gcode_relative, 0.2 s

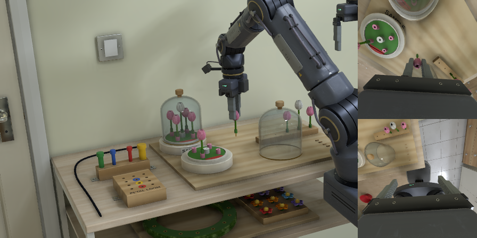R 377 -7 342, 0 0 -100, 0 -100 0, 110. L 509 333 137, 0 0 -100, 69 -72 0, 21. Base. Camera -1097 894 673, 93 -22 -30, -25 -97 -7

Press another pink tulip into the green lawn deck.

T2 G91 G1 X-11.8 Y43.3 Z4.9 A0.0 B0.0 C0.0 S17.3
